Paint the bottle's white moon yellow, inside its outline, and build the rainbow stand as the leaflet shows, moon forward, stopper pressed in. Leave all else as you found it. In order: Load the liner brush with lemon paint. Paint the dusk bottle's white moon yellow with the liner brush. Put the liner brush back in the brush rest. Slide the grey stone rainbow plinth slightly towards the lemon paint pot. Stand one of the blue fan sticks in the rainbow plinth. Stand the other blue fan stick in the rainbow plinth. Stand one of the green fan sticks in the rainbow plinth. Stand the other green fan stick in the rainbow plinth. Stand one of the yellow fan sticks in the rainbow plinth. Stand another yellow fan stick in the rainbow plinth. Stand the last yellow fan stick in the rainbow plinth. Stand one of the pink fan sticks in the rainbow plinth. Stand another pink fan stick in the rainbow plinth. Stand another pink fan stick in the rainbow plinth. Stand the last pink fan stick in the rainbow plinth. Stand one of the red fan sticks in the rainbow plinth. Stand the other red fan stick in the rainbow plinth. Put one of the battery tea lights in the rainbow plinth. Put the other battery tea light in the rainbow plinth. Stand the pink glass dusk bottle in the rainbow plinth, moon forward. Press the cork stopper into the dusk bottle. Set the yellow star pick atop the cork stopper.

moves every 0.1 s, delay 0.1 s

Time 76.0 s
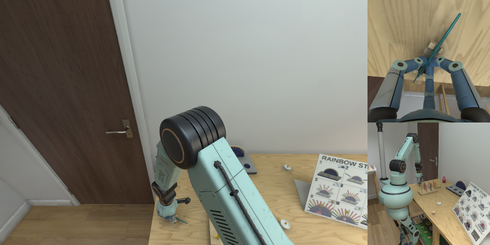C535 R485692327501600500462500408004t500488647i507506644m494506645e507548304 E485535

hold
hold
hold
hold
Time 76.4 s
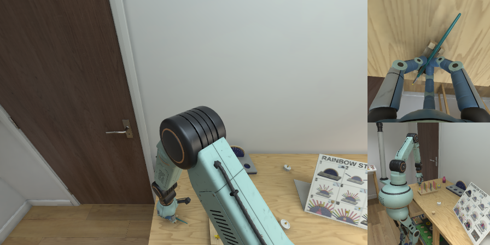C535 R485692327501600500462500408004t500488647i507506644m494506645e507548304 E485535

hold
hold
hold
hold
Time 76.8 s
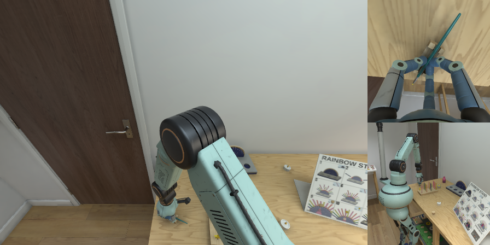C535 R485692327501600500462500408004t500488647i507506644m494506645e507548304 E485535

hold
hold
hold
hold
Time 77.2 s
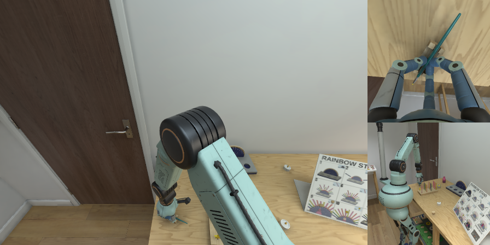C535 R485692327501600500462500408004t500488647i507506644m494506645e507548304 E485535

hold
hold
hold
hold
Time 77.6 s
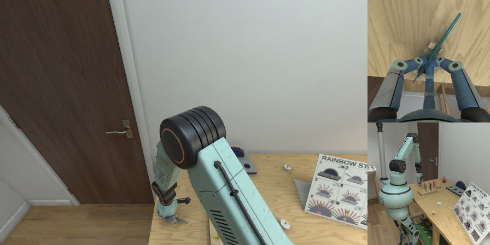C535 R485692327501600500462500408004t500488647i507506644m494506645e507548304 E485535

hold
hold
hold
hold
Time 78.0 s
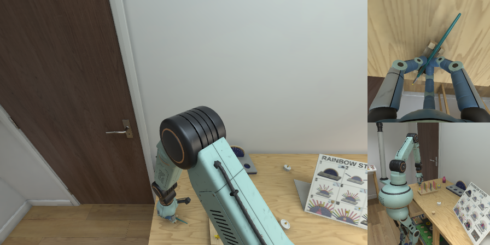C535 R485692327501600500462500408004t500488647i507506644m494506645e507548304 E485535

hold
hold
hold
hold
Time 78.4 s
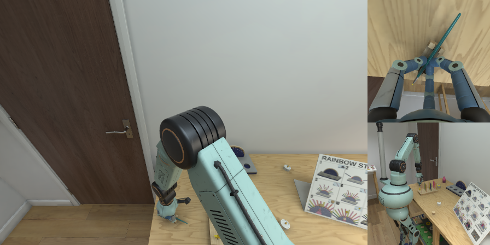C535 R485692327501600500462500408004t500488647i507506644m494506645e507548304 E485535

hold
Rt500508497i495495497m504495497
Rt500503499i498498499m502498499
Rt500499500i501500500m499500500
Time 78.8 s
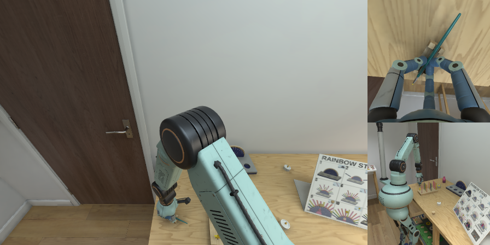C535 R485692327501600500462500408004t500488647i507506644m494506645e507548304 E485535

Rt500498500i502501500m498501500
Rt500496499i504502500m496502500
Rt500495499i507503500m493503500
Ri507502501m492503501
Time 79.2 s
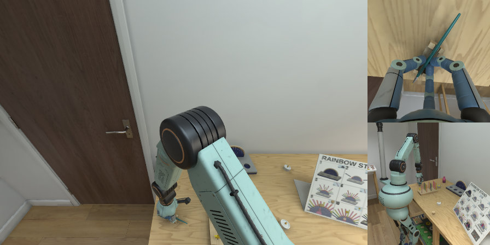C535 R485692327501600500462500408009t500485647i509507645m492507645e507548304 E485535

hold
Ri503501501m497500501
R500491500i502501501
R500480500t500497500i504502501m496501500
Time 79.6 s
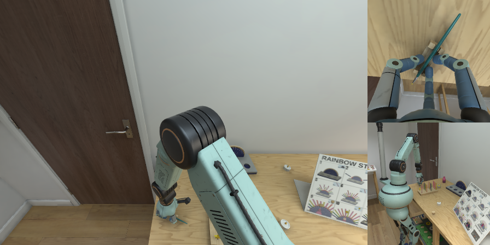C535 R485692327501600500462500408021t500481646i515509645m485510646e507548304 E485535

R505473506500505501500t500494500i507503501m494503500
R511471516500511500500
R518470527500517500500
R525469536500524500500
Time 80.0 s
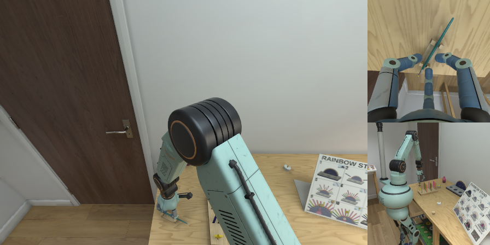C535 R487681330501600500455500411032t500476646i521512647m480512646e513541301 E485535

R531469540500528500500
R533470541500530500500
R534473541500531499500
R536476539500531499500
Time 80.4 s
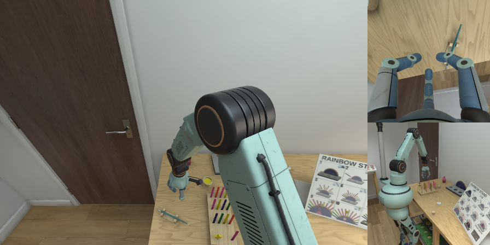C535 R499668347500600500424500435035t500475646i523513647m478512646e525535301 E485535

R537479539501531499500
R537482537501530500500
R538485535500530500500
R539487536500531499500
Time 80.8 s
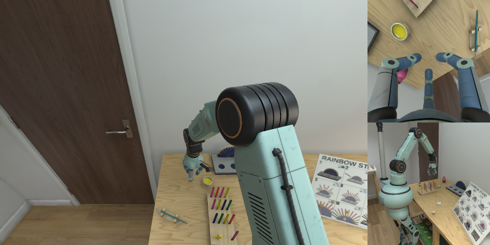C535 R515659363500600500403500476035t500475646i523513647m478513646e534535304 E485535

R539490534501530499500
R539493533501530500500
R541495534501531500500
R540498533500530499500
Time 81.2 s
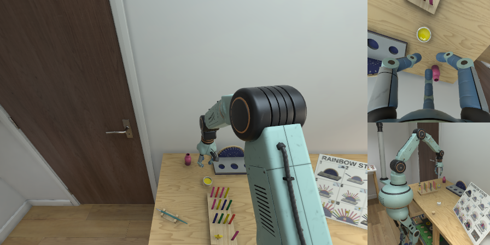C535 R532654379500600500403500522035t500475646i523513647m478512646e542538310 E485535

R541500533500531499500
R540502532501531500500
R540504532501530500500
R541506533501530500500
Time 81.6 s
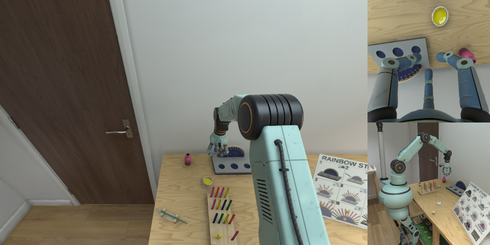C535 R547653391500600499419501559035t500475646i523513647m478512646e550546318 E485535

R541509534501531500500
R540510533501531500500
R538511532501529499500
R538513533501529499500
